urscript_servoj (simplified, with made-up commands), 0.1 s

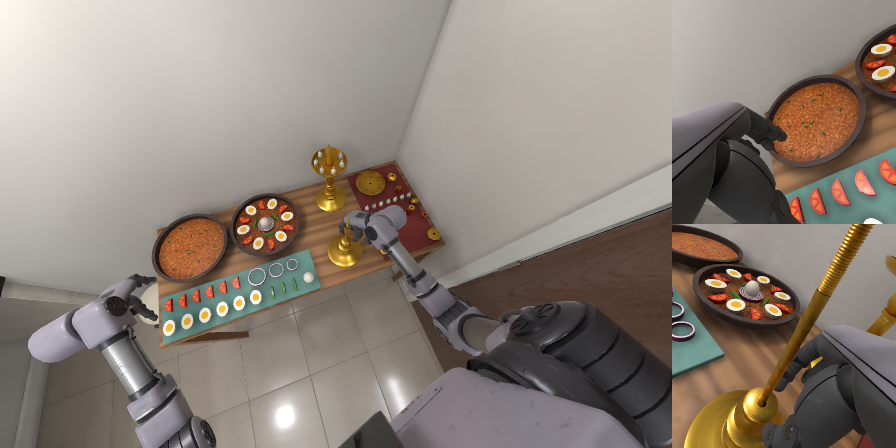R joints -4 11 104 30 -66 -7, 450 -258 954, -6 23 -97, 98 21 -1, 20, tips 15 22 124, 22 68 125, 5 45 62, -12 43 55, -28 41 51. L joints 23 17 89 22 -79 -6, 583 362 1063, -7 -3 -100, -99 11 7, 96, tips 15 12 123, 26 -105 124, 5 -106 125, -16 -106 122, -40 -102 103. Torso joints 653. Base. Camera 210 -34 1744, 35 -24 -91, -57 -82 0
right: servoj([-0.0693, 0.1963, 1.8166, 0.5202, -1.1445, -0.1273])
right: rq_move(201)
right: set_thumb([0.015, 0.022, 0.124])
right: set_index([0.022, 0.068, 0.125])
right: set_middle([0.005, 0.045, 0.062])
right: set_ring([-0.012, 0.043, 0.055])
right: set_little([-0.028, 0.041, 0.051])
left: servoj([0.3970, 0.2899, 1.5492, 0.3868, -1.3738, -0.0979])
left: rq_move(0)
left: set_thumb([0.015, 0.012, 0.123])
left: set_index([0.026, -0.105, 0.124])
left: set_middle([0.005, -0.106, 0.125])
left: set_ring([-0.016, -0.106, 0.122])
left: set_little([-0.040, -0.102, 0.103])
set_torso([0.653])
set_base([0.000, 0.000, 0.0000])

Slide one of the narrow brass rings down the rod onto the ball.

right: servoj([-0.1018, 0.2700, 1.8491, 0.4855, -1.0955, 0.0706])
right: rq_move(181)
right: set_thumb([0.015, 0.015, 0.124])
right: set_index([0.023, 0.075, 0.125])
right: set_middle([0.005, 0.045, 0.065])
right: set_ring([-0.012, 0.042, 0.058])
right: set_little([-0.028, 0.040, 0.053])
left: servoj([0.3947, 0.2904, 1.5516, 0.3871, -1.3744, -0.0973])
set_base([0.000, 0.000, -0.0001])
